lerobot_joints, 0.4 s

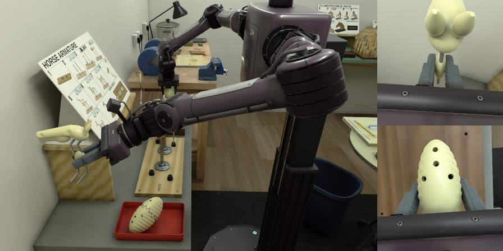R joints 88 74 -120 85 -64 -21 16, 399 -580 78, -3 -41 -91, -100 6 0, 57. L joints 120 73 -143 117 -8 -46 -67, 611 349 295, 89 17 -41, 19 -98 0, 14. Torso joints 894. Base. Camera 390 921 705, -6 -87 -49, -100 6 2
{"right_j1.pos": 88.0, "right_j2.pos": 74.5, "right_j3.pos": -120.5, "right_j4.pos": 84.6, "right_j5.pos": -64.0, "right_j6.pos": -21.0, "right_j7.pos": 15.7, "right_grip.pos": 52, "left_j1.pos": 120.4, "left_j2.pos": 72.6, "left_j3.pos": -143.4, "left_j4.pos": 116.7, "left_j5.pos": -7.6, "left_j6.pos": -46.0, "left_j7.pos": -66.8, "left_grip.pos": 13, "t1.pos": 894.1, "forward.pos": 0.0, "left.pos": 0.0, "turn_left.pos": 0.0}

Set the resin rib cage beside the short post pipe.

{"right_j1.pos": 96.6, "right_j2.pos": 82.0, "right_j3.pos": -114.5, "right_j4.pos": 94.9, "right_j5.pos": -76.5, "right_j6.pos": -24.5, "right_j7.pos": 11.3, "right_grip.pos": 43, "left_j1.pos": 120.4, "left_j2.pos": 72.7, "left_j3.pos": -143.4, "left_j4.pos": 116.7, "left_j5.pos": -7.5, "left_j6.pos": -46.0, "left_j7.pos": -66.9, "left_grip.pos": 0, "t1.pos": 894.2, "forward.pos": 0.1, "left.pos": 0.1, "turn_left.pos": 0.0}
